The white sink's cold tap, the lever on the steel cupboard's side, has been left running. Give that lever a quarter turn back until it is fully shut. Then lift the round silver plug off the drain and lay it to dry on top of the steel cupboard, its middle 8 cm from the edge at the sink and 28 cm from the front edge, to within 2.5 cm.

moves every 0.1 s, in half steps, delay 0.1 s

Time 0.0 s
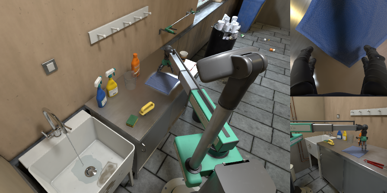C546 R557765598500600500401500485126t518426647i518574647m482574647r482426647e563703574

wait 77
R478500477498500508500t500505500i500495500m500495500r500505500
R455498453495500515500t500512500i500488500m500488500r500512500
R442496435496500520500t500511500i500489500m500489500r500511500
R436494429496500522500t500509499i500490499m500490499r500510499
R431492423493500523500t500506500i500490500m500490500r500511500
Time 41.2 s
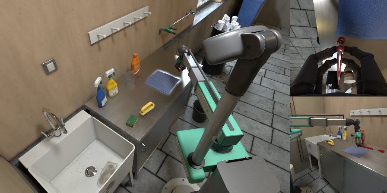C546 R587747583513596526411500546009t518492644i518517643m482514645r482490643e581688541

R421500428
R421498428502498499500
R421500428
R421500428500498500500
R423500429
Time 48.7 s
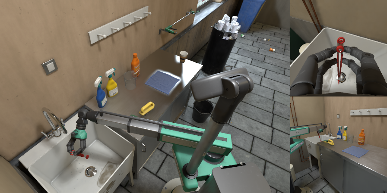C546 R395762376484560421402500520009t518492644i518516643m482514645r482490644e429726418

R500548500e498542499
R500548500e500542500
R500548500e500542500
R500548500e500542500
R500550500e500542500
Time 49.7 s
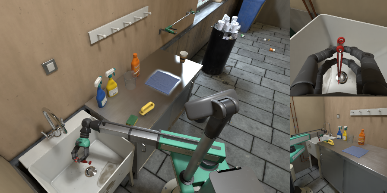C546 R395787376484560421402500520009t518492644i518516643m482514645r482490644e429751419

R500548500e500542500
R500546500i501469483m501468481r501526485e500542500
R500542500i501469483m501468481r501526485e501542502
R502534501i501469483m501468481r501526485e501540504
R500526500i501470483m501468481r501526485e501530502
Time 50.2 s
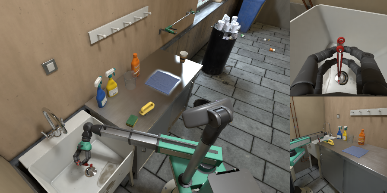C546 R395799376484559421402500520009t518492644i518516643m482514645r482490644e429763419

R500516500i501469483m501468481r501526485e500518500
Ri501469483m501468481r501526485e500508500
Ri501469483m501468481r501526486
Ri501469483m501468481r501526486
Ri501469483m501468481r501526486
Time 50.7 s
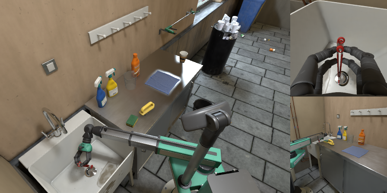C546 R395801376484559420402500520009t518491644i518516643m482514645r482490644e429765419

Ri501469483m501468481r501526485
Rt500521489i501470484m501468482r501525486
Rt500515492i501477489m501476487r501517491
R502500501t500511495i501483493m501482492r501511495
Rt500508496i501488495m501486494r501507497
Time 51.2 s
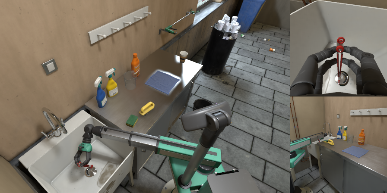C546 R395801376484559420402500520010t518491645i518516643m482514645r482490644e429765419

Rt500507498i501491497m501490496r501504499
Rt500505498i501494498m501493497r501503499
Ri501496499m501494498r501504499
Rt500506497i501497499m501493497r502506497
Ri501498499m502492497r502507497
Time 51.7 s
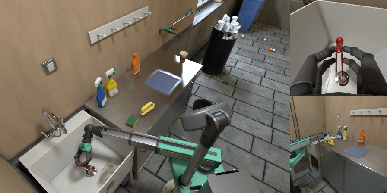C546 R395801376484559420402500520014t518488646i518518644m482518646r482484646e429765419

Rt500506498i501497499m502491497r502507497
Rt500505498i501497499m502491497r502507498
Ri501497499m502491497r502506498
Rt500504498i501497499m502491497r502506498
Ri501497499m502491497r502507497
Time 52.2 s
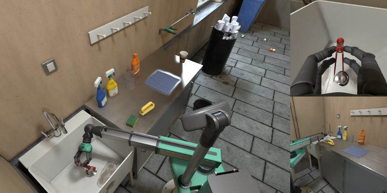C546 R395801376484559420402500520015t518489646i518519644m482520646r482483646e429765419

R497502495i501497499m502491497r502507497
R491504489502500501500i501497499m502491497r502507497
R490504491i501497500m502491497r502507498
Ri501497500m502491497r502507498
Ri501497500m502491497r502507498
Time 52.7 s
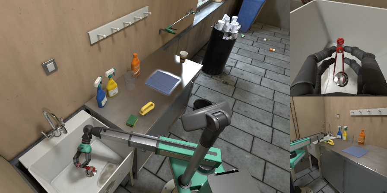C546 R394802375484559421402500520015t518488646i518520644m482520646r482483646e428765417

Ri501497499m502491497r502508497
Ri501497499m502491497r502508497
R500508500i501497499m502491497r502508497e500508500
R500522500i502497499m502491497r502508498e500524500
R500536500i502497499m502491497r502508498e500536500
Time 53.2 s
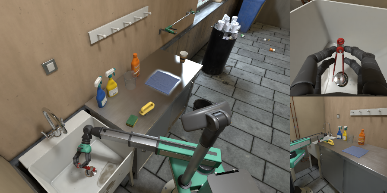C546 R394803375484559421402500520015t518488646i518520644m482520646r482483646e428768417

R500542500i502497499m502491497r502508497e500542500
R500536500i502497499m502491497r502508497e500538500
R500522500i502497499m502491497r502508497e500524500
Ri502497499m502490497r502507497
Ri502497499m502490497r502507497
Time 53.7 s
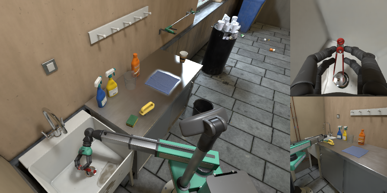C546 R394811374484559421402500520015t518489646i518520644m482520646r482483646e428775417

Ri502497499m502491497r502507497
Rt500503499i502497499m502491497r502508497
Ri502497499m502491497r502508497
Rt500510496i502487496m502481493r502518493
Rt500520490i502474488m502468484r502530484
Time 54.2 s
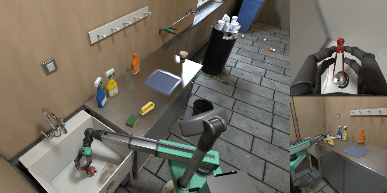C546 R394811375484559421402500520015t518488646i518520644m482520646r482483646e428775417

Rt500524487i501468483m502462479r502536479
Rt500523486i501469483m502466480r502532481
Ri501469484m502466481r502532482
Ri501469484m502466481r502531482
Rt499522487i501469483m502466480r502531481
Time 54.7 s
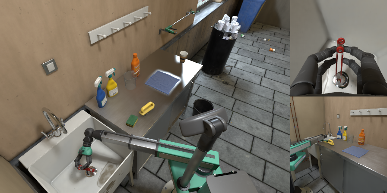C546 R394811374484559421402500520010t518491645i518517643m482516645r482488644e428775417

Ri502469483m502466480r502531481
Ri502469483m502466480r502531481
Rt500522487i502469483m502466480r502531481
Ri502469483m502466480r502531481
Ri501469483m502466480r502531481
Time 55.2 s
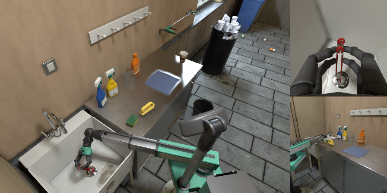C546 R394811374484559421402500520011t518491645i518517643m482516645r482488644e428775417

R500494500i501469483m502466480r502531481
R500486500i501469483m502466480r502531481e500486500
R502478501i501469483m502466480r502531481e500478500
R502472501i501469483m502466480r502531481e500472500
R500464500i501469483m502466480r502531481e500464500
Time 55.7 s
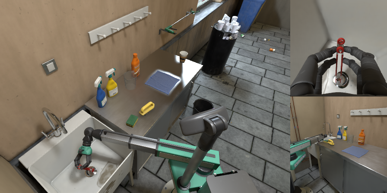C546 R394808375484559421402500520010t518491645i518517643m482516645r482488644e428770417

R500458500i501469483m502466480r502531481e498460501
R500452500i501469483m502466481r502531481e499458502
R500446500i501469483m502466481r502531481e499456504
R500444500i501469483m502466480r502531481e501458504
R500448500i501469483m502466480r502531481e499458504
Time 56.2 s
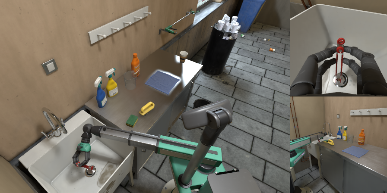C546 R394795374484558420402500520010t518491645i518517643m482516645r482488644e428758418

R500452500i501469483m502466481r502531481e499458502
R500450500i501469483m502466481r502531481e499458502
R500452500i501469483m502466481r502531481e499458502
R500452500i501469483m502466481r502531481e499458502
R500452500i501469483m502466481r502531481e499458502
